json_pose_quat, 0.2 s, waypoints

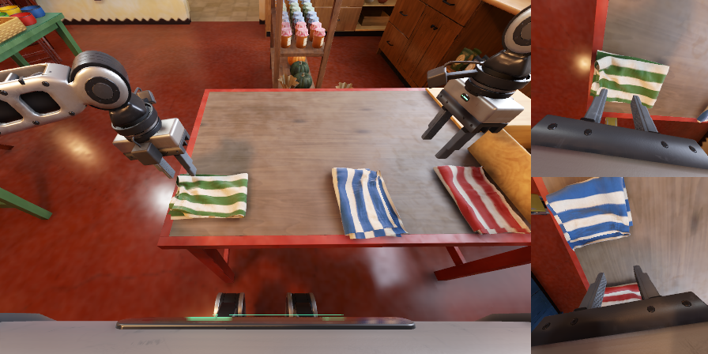R 419 -370 953, -4 0 -100, 100 1 -4, 49. L 379 190 907, 1 -17 -99, 0 -99 17, 42. Base. Head 0 54. Camera 113 0 1255, 58 0 -81, 0 -100 0
{"right": {"position": [0.419, -0.370, 0.953], "rotation": [0.014, -0.705, -0.709, 0.012], "gripper": 0.049}, "left": {"position": [0.379, 0.190, 0.907], "rotation": [0.083, 0.997, 0.001, 0.004], "gripper": 0.042}, "base": [0.000, 0.000, 0.000], "head": [0.000, 0.948]}

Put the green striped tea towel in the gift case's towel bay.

{"right": {"rotation": [0.015, -0.705, -0.709, 0.012]}, "left": {"position": [0.379, 0.181, 0.911], "rotation": [0.053, 0.999, 0.002, -0.001], "gripper": 0.045}, "head": [0.001, 0.946]}
